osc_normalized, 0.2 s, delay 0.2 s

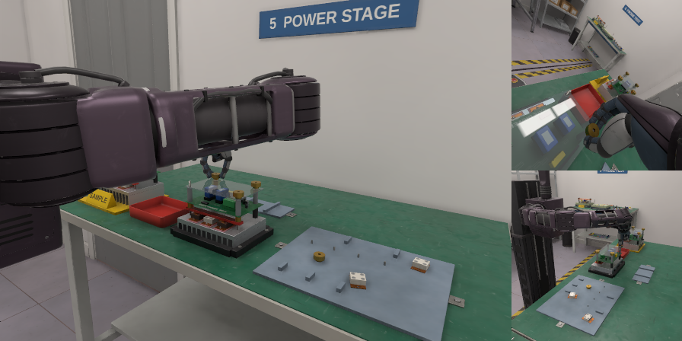R 520 37 125, 0 0 -100, -28 96 0, 18, tips 14 25 104, 21 56 105, 6 55 105, -8 34 48, -18 34 44. Base. Camera -59 -476 324, 80 55 -24, 57 -82 2

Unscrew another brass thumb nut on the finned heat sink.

[0.001, -0.001, 0.003, 0.005, 0.010, -0.524, 0.44, 0.000, 0.000, 0.000, 0.000, 0.000, 0.000, 0.000, 0.000, 0.000, 0.000, 0.000, 0.000, 0.000, 0.000, 0.000, 0.000, 0.000, 0.000]
